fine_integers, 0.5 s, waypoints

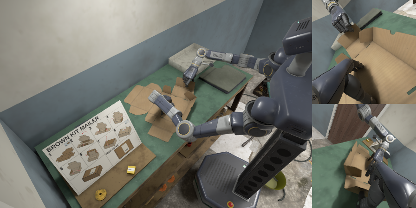R 528 -149 921, 1 15 -99, 6 99 15, 29, tips 16 16 107, 16 78 108, 7 43 75, -10 40 66, -21 39 60. L 587 66 844, 1 -2 -100, -2 100 -2, 96, tips 15 10 124, 21 -101 126, 3 -106 124, -12 -103 122, -28 -102 103. Base. Camera 159 822 1840, 38 -56 -74, -83 -55 -1
52844,-14919,92063,919,31222,2373,2929,1577,1630,10726,1635,7772,10791,651,4345,7455,-1013,4014,6630,-2097,3940,5952,58733,6558,84441,-370,31328,-300,9600,1546,1042,12358,2070,-10093,12562,349,-10570,12369,-1247,-10287,12158,-2811,-10235,10323,0,0,0

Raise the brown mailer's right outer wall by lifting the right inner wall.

52026,-7405,95078,938,31327,1508,2844,1569,1671,10702,1636,7781,10793,602,4345,7429,-976,4020,6614,-2060,3939,5948,58472,6806,83160,-280,31441,-29,8397,1546,683,12457,2071,-10029,12560,387,-10194,12549,-1253,-10289,12155,-2813,-10238,10321,-4,5,6
